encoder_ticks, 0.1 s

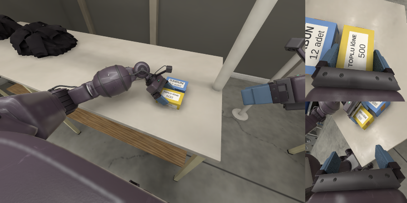R joints 44 42 -5 126 -89 88 12, 524 -134 1071, 6 78 -63, 80 -41 -43, 94. L joints 45 47 -32 102 -85 64 -52, 604 113 894, 0 -79 -62, -100 1 -1, 85. Torso joints 191. Camera 214 30 1295, 61 25 -75, 39 -92 0
2547,2527,1986,3486,1033,3049,2181,94,2564,2584,1678,3207,1077,2774,1452,85,191

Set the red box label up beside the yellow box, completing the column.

2547,2527,1986,3486,1032,3049,2182,94,2566,2601,1692,3219,1092,2784,1457,85,191
